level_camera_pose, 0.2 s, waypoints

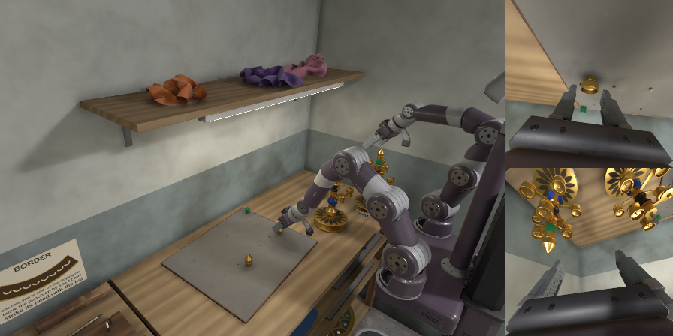R 539 465 1241, -34 79 51, -83 0 -55, 94. L 134 797 1082, -39 80 46, -77 0 -64, 45. Base. Camera 843, 1 43 90, 100 -2 0
R635616560466579551417500445094 L533699521461580546423500436045 B500500500

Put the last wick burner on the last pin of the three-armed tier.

L533700521461579546423500436045
